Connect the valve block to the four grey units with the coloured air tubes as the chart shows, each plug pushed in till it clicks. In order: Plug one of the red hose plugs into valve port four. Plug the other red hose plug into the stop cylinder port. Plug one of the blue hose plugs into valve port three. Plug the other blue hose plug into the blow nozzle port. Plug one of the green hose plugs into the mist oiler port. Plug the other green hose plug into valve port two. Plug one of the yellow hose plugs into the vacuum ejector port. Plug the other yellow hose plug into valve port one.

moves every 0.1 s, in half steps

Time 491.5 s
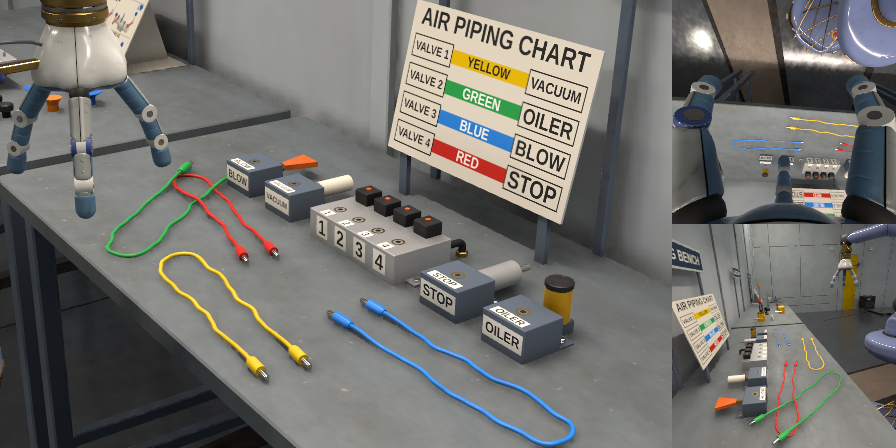C523 R438592497500600500483500599142t500418647i571541647m429541647e360533520

hold
B502503500
B508512500
B517525500
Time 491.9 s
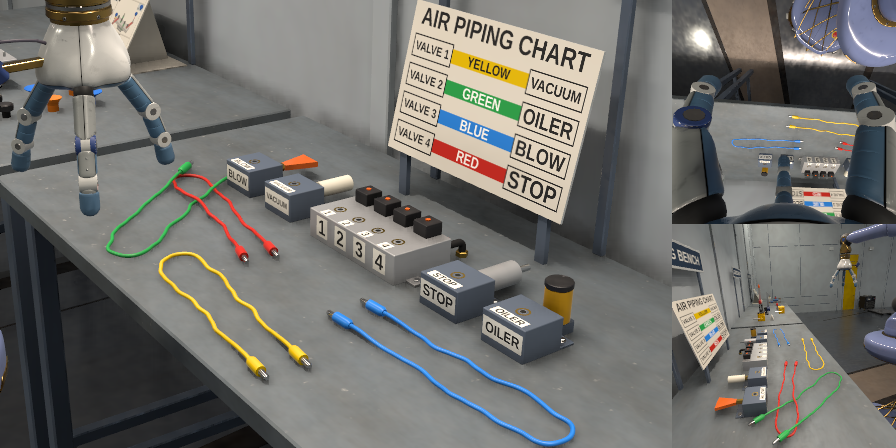C523 R440592500500600500483500599142t500418647i571541647m429541647e361533522

B524536500
B529544500
B533548500
B535550500
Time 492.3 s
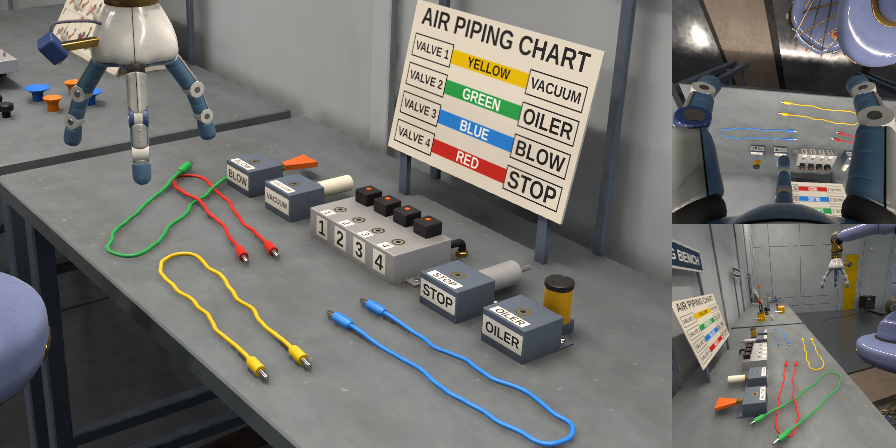C523 R449592521500600500483500599142t500418647i571541647m429541647e370533541

B533549500
B529544500
B524536500
B517524500
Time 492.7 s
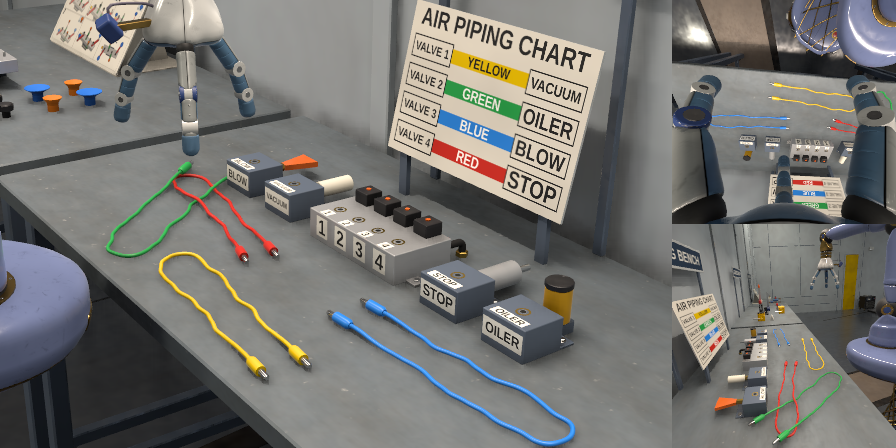C523 R458592540500600499483501599142t500418647i571541647m429541647e379533562

B508512500
hold
hold
hold
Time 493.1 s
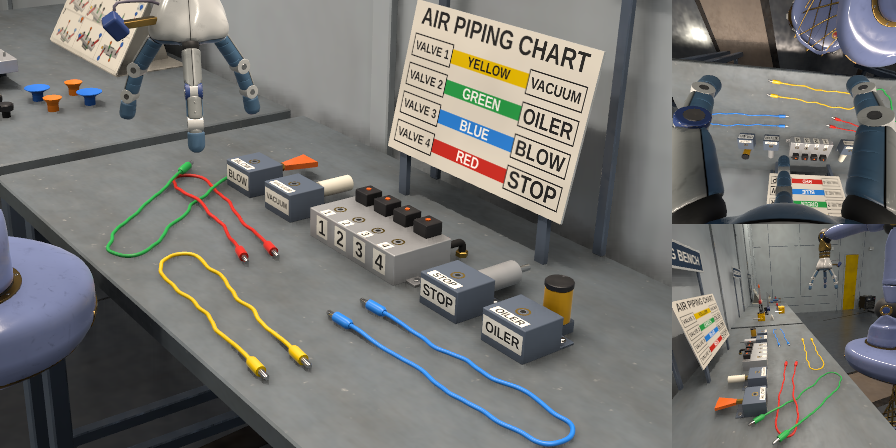C523 R458592542500600500483500599142t500418647i571541647m429541647e380533565

hold
hold
R504520530501512498500t500502500i499499500m501499500
R510542563502522496500t500507500i494497500m506497500
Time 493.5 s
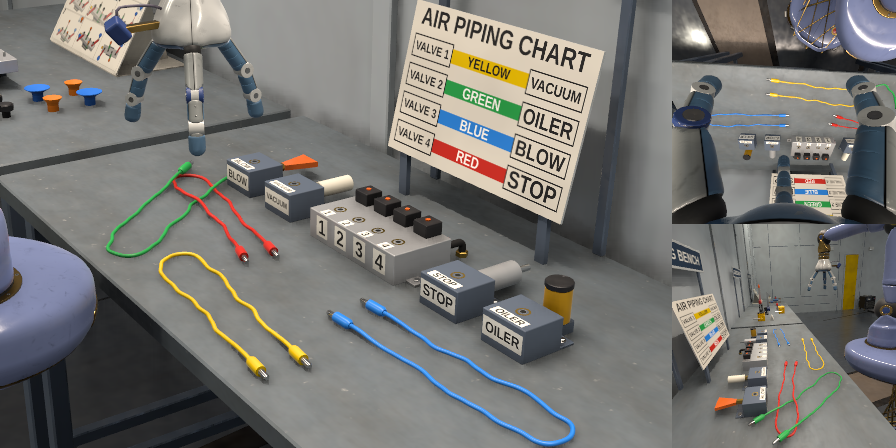C523 R459595546501600500488500599142t500419647i570540647m430540647e380533565

R513554582501530494500t500512500i490494500m510494500
R513558586501532494500t500511500i490495500m510495500
R514560589501532494500t500509500i491495500m509495500
R513560591501534494500t500506500i491495500m509495500
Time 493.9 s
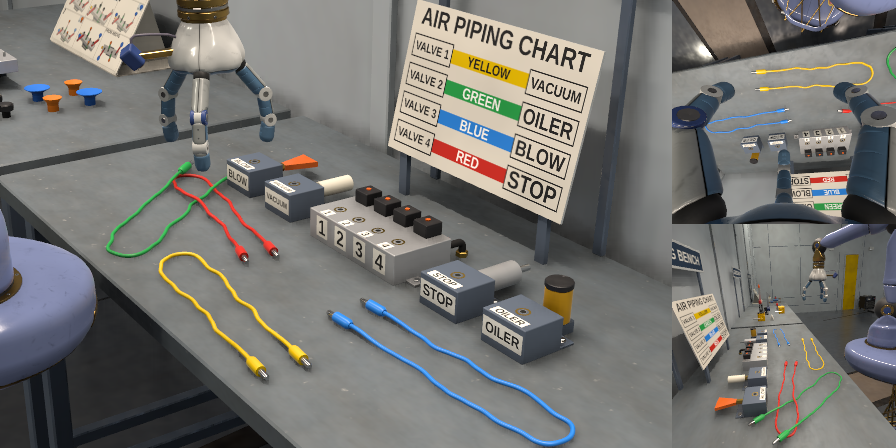C523 R462608564505600499511500599117t500433647i558533647m442533647e378533567

R513560591501534494500t500505500i491495500m509495500
R513560591501532494500t500505500i491495500m509495500
R514560589501532494500t500506500i491495500m509495500
R514560589501532494500t500507500i491494500m509494500
